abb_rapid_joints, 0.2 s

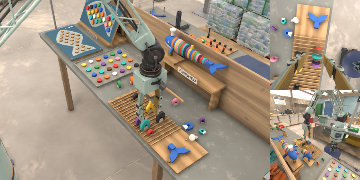R joints 49 43 105 2 31 69, 536 -572 115, 2 0 -100, -87 49 -1, 73. Torso joints 187. Base. Camera -346 -917 1027, 70 33 -63, 43 -90 0
MoveAbsJ [48.8,43.0,105.3,1.5,31.3,69.2], vmax, fine, tool0;
g_MoveTo 73.3;
Set_torso [187.4];
Set_base [0.0,0.0,0.0];

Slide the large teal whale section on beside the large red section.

MoveAbsJ [49.3,43.7,106.0,0.3,30.4,69.8], vmax, fine, tool0;
